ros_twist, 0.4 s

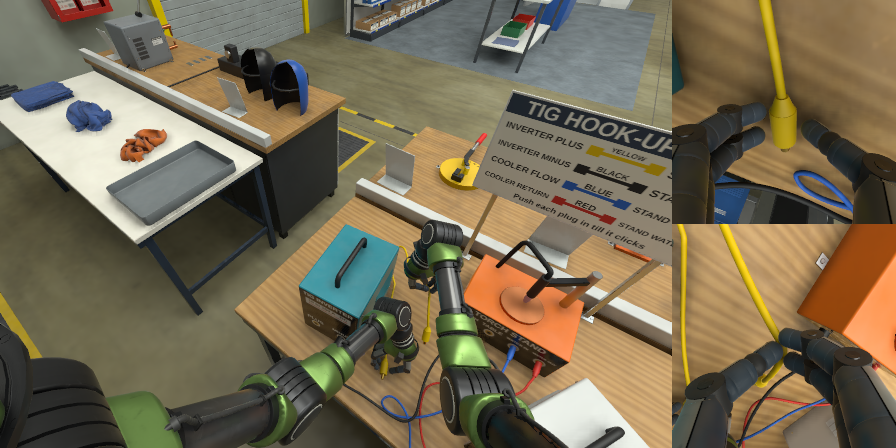R 625 -177 180, 9 -38 -92, 21 -90 39, 0, tips 0 -10 146, 12 4 147, -12 6 147. L 434 -81 22, -17 24 -95, -23 -95 -20, 29, tips 0 23 145, 12 -23 147, -12 -23 147. Base. Camera 113 12 978, 66 11 -74, 17 -99 0

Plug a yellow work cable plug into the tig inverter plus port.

right_twist: {linear: {x: 0.000, y: 0.000, z: 0.000}, angular: {x: 0.00, y: 0.00, z: 0.00}}
right_gripper: {position: 0.000}
right_thumb: {thumb_x: 0.000, thumb_y: 0.000, thumb_z: 0.000}
right_index: {index_x: 0.000, index_y: 0.000, index_z: 0.000}
right_middle: {middle_x: 0.000, middle_y: 0.000, middle_z: 0.000}
left_twist: {linear: {x: 0.000, y: 0.000, z: 0.000}, angular: {x: 0.00, y: 0.00, z: 0.00}}
left_gripper: {position: 0.020}
left_thumb: {thumb_x: 0.000, thumb_y: -0.011, thumb_z: 0.000}
left_index: {index_x: 0.000, index_y: 0.011, index_z: 0.000}
left_middle: {middle_x: 0.000, middle_y: 0.011, middle_z: 0.000}
cmd_vel: {linear: {x: 0.000, y: 0.000}, angular: {z: 0.000}}
